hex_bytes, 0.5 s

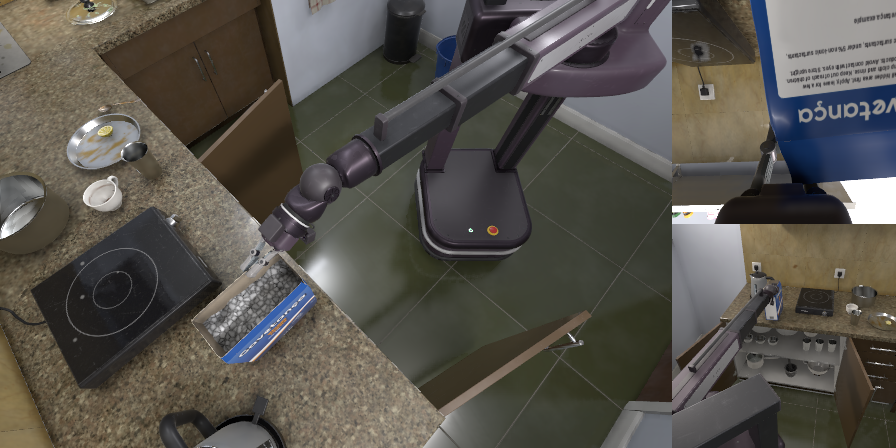R -178 550 197, -67 39 -63, 69 0 -73, 4. Camera 1171, -4 89 46, 100 4 0

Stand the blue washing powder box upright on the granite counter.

8C97567D880390A7FFFF5
